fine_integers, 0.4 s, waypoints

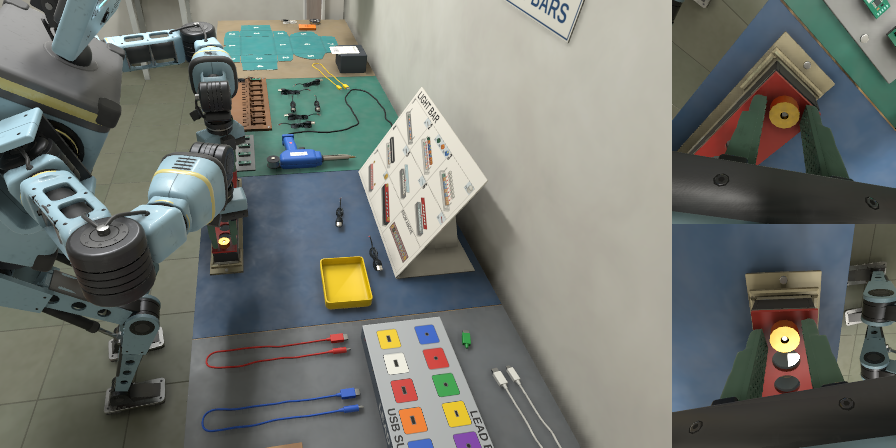R 378 -287 68, 0 0 -100, -100 -5 0, 31. L 417 -11 67, 0 0 -100, 92 39 0, 31. Base. Camera 364 -1052 770, 25 71 -66, 95 -30 4
37807,-28746,6828,22733,-21676,-97,3069,41732,-1109,6741,17315,26209,5,3056,0,0,0

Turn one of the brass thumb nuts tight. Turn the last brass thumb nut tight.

37791,-28736,6833,24791,-19270,-93,3083,41740,-1105,6745,14589,27819,0,3075,5,1,1
